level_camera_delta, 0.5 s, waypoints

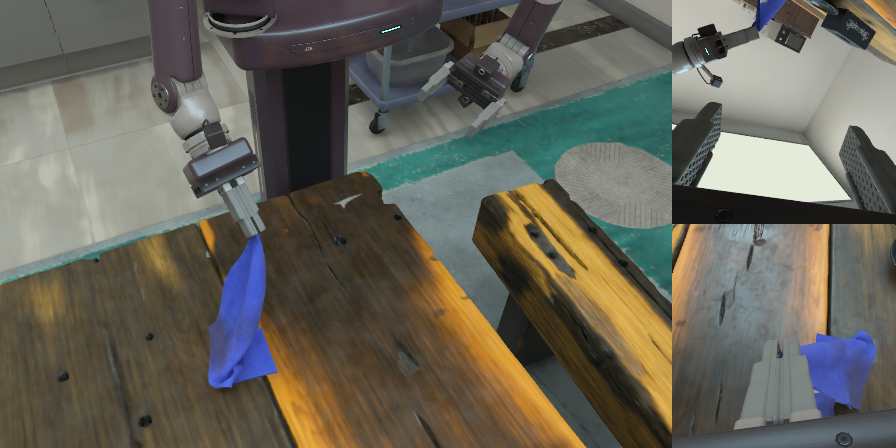R -121 645 619, 46 68 -58, -78 0 -62, 3. L 193 608 859, -64 7 -77, 75 27 -60, 94. Camera 865, 0 72 70, 100 0 0

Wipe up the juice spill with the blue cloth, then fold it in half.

R505493505500499499497 L500500500500500500500
